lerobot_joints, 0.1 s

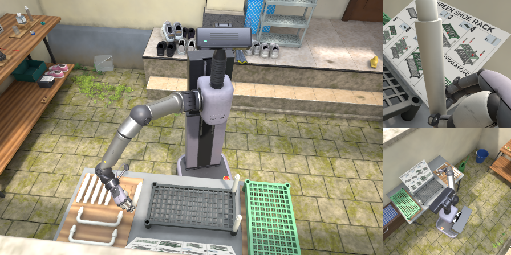R joints 127 45 -34 72 -104 69 74, 476 -456 112, 22 45 -86, 94 15 32, 17, tips 13 25 105, 20 55 105, 6 54 106, -8 35 48. Torso joints 688. Base. Camera 1024 -299 1196, -66 12 -74, 16 99 2
{"j1.pos": 126.5, "j2.pos": 45.4, "j3.pos": -33.5, "j4.pos": 71.6, "j5.pos": -104.3, "j6.pos": 69.1, "j7.pos": 74.0, "grip.pos": 21, "thumb_x.pos": 12.6, "thumb_y.pos": 25.3, "thumb_z.pos": 105.0, "index_x.pos": 19.5, "index_y.pos": 54.9, "index_z.pos": 105.4, "middle_x.pos": 5.8, "middle_y.pos": 54.0, "middle_z.pos": 105.7, "ring_x.pos": -8.3, "ring_y.pos": 35.0, "ring_z.pos": 47.8, "t1.pos": 688.2, "forward.pos": 0.0, "left.pos": 0.0, "turn_left.pos": 0.0}

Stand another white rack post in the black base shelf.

{"j1.pos": 127.5, "j2.pos": 41.9, "j3.pos": -33.0, "j4.pos": 74.0, "j5.pos": -101.5, "j6.pos": 66.7, "j7.pos": 85.5, "grip.pos": 2, "thumb_x.pos": 13.4, "thumb_y.pos": 34.8, "thumb_z.pos": 102.7, "index_x.pos": 18.9, "index_y.pos": 50.8, "index_z.pos": 104.4, "middle_x.pos": 5.3, "middle_y.pos": 49.0, "middle_z.pos": 104.4, "ring_x.pos": -8.2, "ring_y.pos": 35.0, "ring_z.pos": 47.7, "t1.pos": 688.2, "forward.pos": 0.0, "left.pos": 0.0, "turn_left.pos": 0.0}
